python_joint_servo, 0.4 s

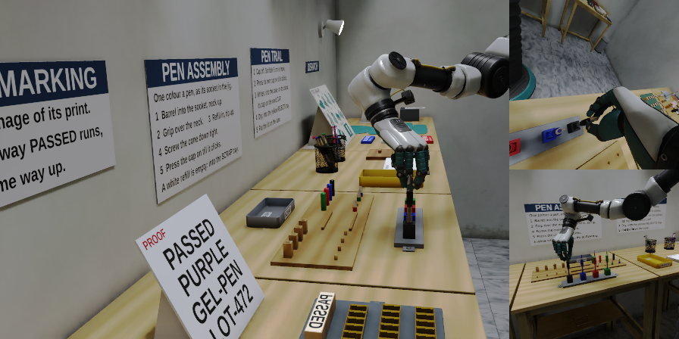R joints 43 17 56 50 -99 -84, 549 -281 132, 0 0 -100, 15 99 0, 8, tips 15 35 124, 24 58 126, 6 58 126, -10 40 66, -21 39 60. Torso joints 457. Base. Camera 1478 355 394, -62 -76 -20, -77 64 -5
arm.servo_j([0.759, 0.295, 0.976, 0.870, -1.723, -1.472])
arm.gripper.move(0.008)
arm.move_thumb(0.015, 0.035, 0.124)
arm.move_index(0.024, 0.058, 0.126)
arm.move_middle(0.006, 0.058, 0.126)
arm.move_ring(-0.010, 0.040, 0.066)
arm.move_little(-0.021, 0.039, 0.060)
torso.move(0.457)
base.move(0.000, 0.000, 0.000)

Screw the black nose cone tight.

arm.servo_j([0.726, 0.303, 1.029, 0.878, -1.694, -1.396])
arm.gripper.move(0.000)
arm.move_thumb(0.015, 0.038, 0.124)
arm.move_index(0.023, 0.054, 0.125)
arm.move_middle(0.006, 0.055, 0.125)
